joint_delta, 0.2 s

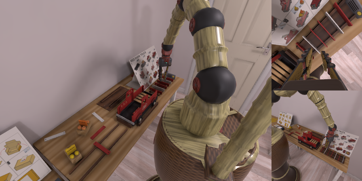R joints 69 47 17 81 1 36 -12, 270 -608 130, 0 2 -100, -84 -54 -1, 30. Torso joints 422. Base. Camera 156 475 799, 25 -76 -60, -95 -32 1

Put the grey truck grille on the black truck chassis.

R522565472415493539378500 B500500500
